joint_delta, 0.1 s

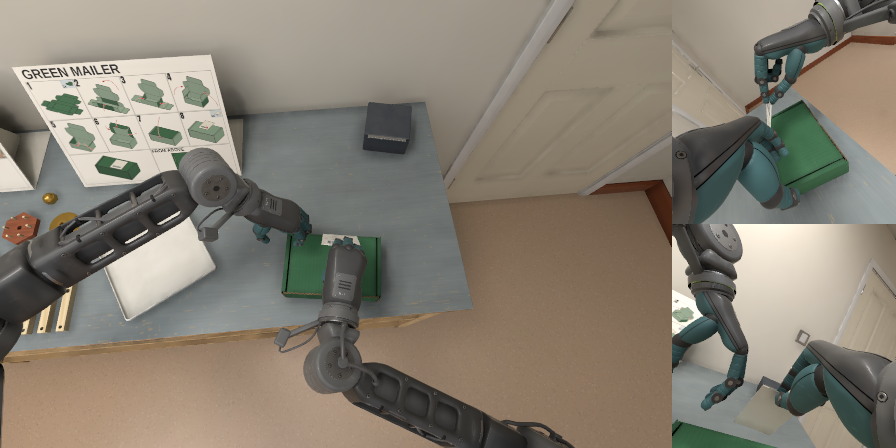R joints -1 16 -63 119 -68 -78 80, 404 -5 1016, 66 -1 -75, 73 -23 65, 0, tips 15 41 123, 17 51 125, 6 45 63, -10 43 56. L joints 50 46 -69 104 85 -66 -39, 433 113 970, -10 11 -99, -2 99 11, 48, tips 15 -15 124, 21 -78 126, 4 -78 125, -12 -79 122. Torso joints 638. Base. Head 0 69. Camera 216 0 1616, 36 0 -93, 0 -100 0

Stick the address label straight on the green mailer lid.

R504509501488504513502500t502512495i502486494m500500500r500500501 L500500500500500500500499t500499500i500500500m500500500r500500500 B500500500 E501500
